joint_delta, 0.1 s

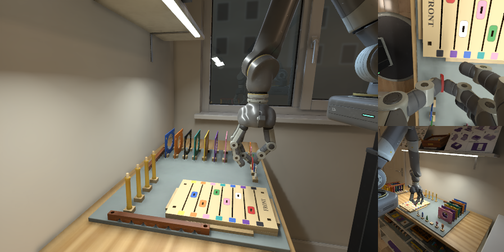R joints 23 26 23 136 -35 26 32, 424 -13 122, 0 -1 -100, 97 -24 0, 0, tips 0 -10 175, 30 37 178, 0 12 176, -30 37 178. Torso joints 834. Base. Camera 652 612 361, -3 -98 -21, -100 3 1

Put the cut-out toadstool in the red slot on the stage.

R439518518470485521574500t500513494i500500500m500486494r500500500 B500500500
